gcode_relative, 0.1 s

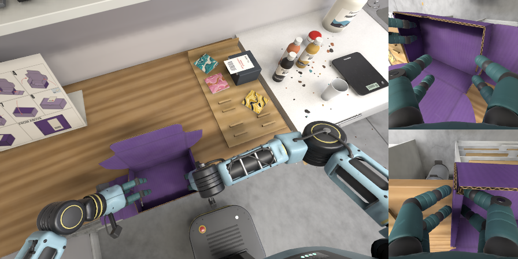R 372 93 939, 21 1 -98, -9 100 -1, 11, tips 18 -10 128, 19 17 129, -19 16 130, -19 -10 128. L 375 302 1011, 16 -51 -85, -8 85 -53, 63, tips 19 40 131, 19 -39 131, -19 -40 131, -19 40 131. Base. Camera 276 148 1638, 37 -12 -92, -29 -96 1

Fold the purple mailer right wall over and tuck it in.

T1 G91 G1 X1.9 Y3.1 Z-1.7 A-0.9 B0.7 C0.0 S18.2
T1 M100 (thumb) 0.0 -9.1 1.0
T1 M100 (index) 0.0 9.0 0.6
T1 M100 (middle) 0.0 8.5 0.2
T1 M100 (ring) 0.0 -9.4 1.4
T2 G91 G1 X-9.3 Y26.1 Z-4.7 A-2.7 B0.0 C2.5 S63.5
